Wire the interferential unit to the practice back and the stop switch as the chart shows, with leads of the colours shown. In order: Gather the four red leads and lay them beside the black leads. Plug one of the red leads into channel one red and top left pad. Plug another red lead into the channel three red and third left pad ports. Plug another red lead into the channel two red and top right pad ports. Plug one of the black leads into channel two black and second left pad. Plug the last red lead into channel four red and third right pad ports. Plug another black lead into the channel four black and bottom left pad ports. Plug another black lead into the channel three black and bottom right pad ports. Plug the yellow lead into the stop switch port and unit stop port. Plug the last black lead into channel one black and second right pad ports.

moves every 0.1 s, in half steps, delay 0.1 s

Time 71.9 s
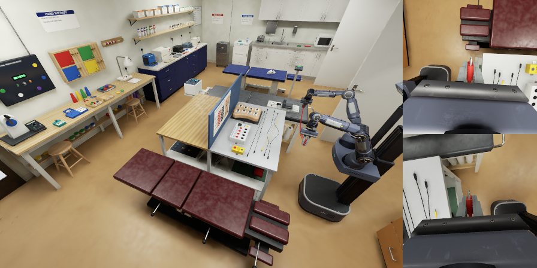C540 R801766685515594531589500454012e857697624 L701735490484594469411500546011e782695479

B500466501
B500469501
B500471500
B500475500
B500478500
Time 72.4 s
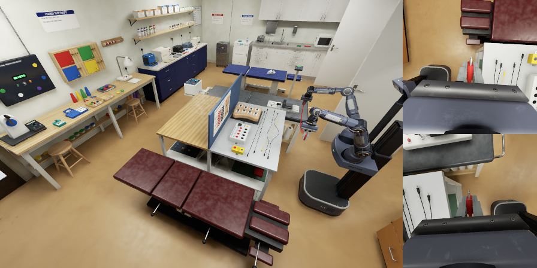C540 R809766701515594531589500454012e866697641 L710735506484594469411500545011e791695496

B500482500
B500486500
B500489500
B500493500
B500497500
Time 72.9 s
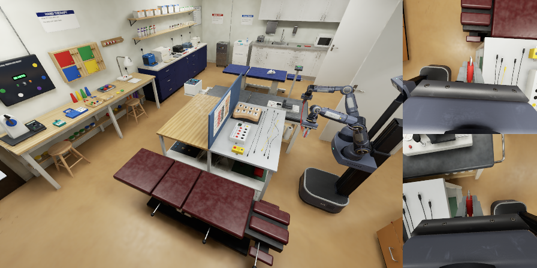C540 R813766708515594531589500454012e870697649 L714735513484594469411500545011e795695504

hold
hold
hold
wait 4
B500499500
B500497501
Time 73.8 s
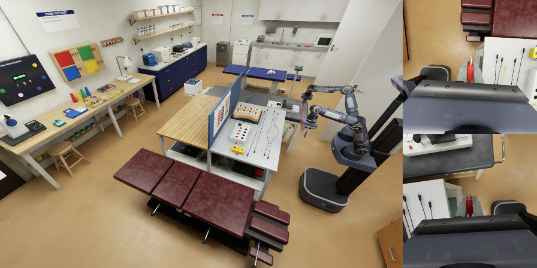C540 R813766708515594531589500454012e870697650 L714735513484594469411500545011e795695505

B500495502
B500494502
B500493502
B500492503
B500491503
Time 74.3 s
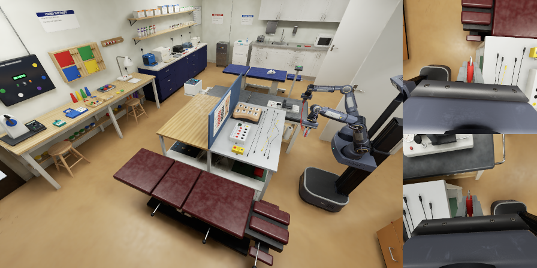C540 R813766711515594531589500455012e871697652 L715735515485594469411500545011e797695507

B501491503
B501490503
B500490504
B500490504
B500490504
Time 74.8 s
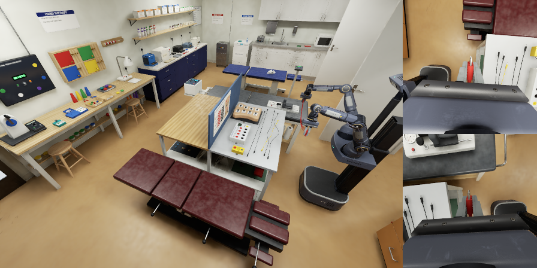C540 R813766714515594531590500456012e872697657 L718735517485594469410500544011e799696510

B500490503
B500491503
B500492503
B500493502
B500494502
